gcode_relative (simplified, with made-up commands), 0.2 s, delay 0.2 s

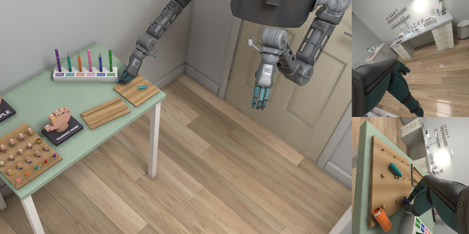R 178 -607 790, 8 -57 -82, 99 14 0, 0, tips 15 36 123, 17 57 125, 6 44 70, -10 40 61. L 459 -3 1137, 0 0 -100, -100 0 0, 96, tips 15 12 123, 21 -106 124, 4 -106 125, -13 -107 122. Base. Camera 1638 -170 2301, -65 -7 -76, -19 98 7

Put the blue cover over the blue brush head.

T1 G91 G1 X0.3 Y0.4 Z17.5
T1 M100 (thumb) -1.1 -2.1 1.1
T1 M100 (index) -1.0 2.0 1.0
T1 M100 (middle) 0.0 0.0 -0.9
T1 M100 (ring) 0.0 1.0 -1.4
